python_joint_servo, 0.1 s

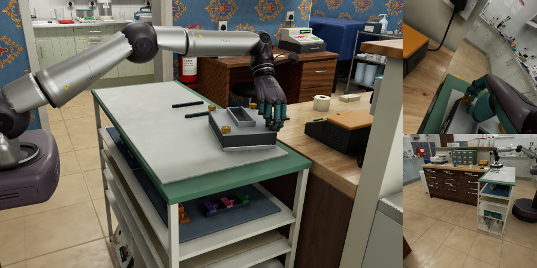R joints -5 66 -1 27 -36 95 101, 727 -63 940, -1 -1 -100, -13 -99 1, 11, tips 8 33 123, 23 62 126, 6 57 124, -10 43 56, -22 42 51. Torso joints 610. Base. Camera 218 -825 1294, 33 86 -40, 93 -35 2
arm.servo_j([-0.083, 1.156, -0.017, 0.471, -0.624, 1.655, 1.766])
arm.gripper.move(0.011)
arm.move_thumb(0.008, 0.033, 0.123)
arm.move_index(0.023, 0.062, 0.126)
arm.move_middle(0.006, 0.057, 0.124)
arm.move_ring(-0.010, 0.043, 0.056)
arm.move_little(-0.022, 0.042, 0.051)
torso.move(0.610)
base.move(0.000, 0.000, 0.000)

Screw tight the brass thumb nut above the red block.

arm.servo_j([-0.081, 1.166, -0.014, 0.447, -0.622, 1.659, 1.758])
arm.gripper.move(0.013)
arm.move_thumb(0.008, 0.031, 0.123)
arm.move_index(0.024, 0.064, 0.126)
arm.move_middle(0.005, 0.059, 0.124)
arm.move_ring(-0.010, 0.043, 0.055)
arm.move_little(-0.021, 0.042, 0.051)
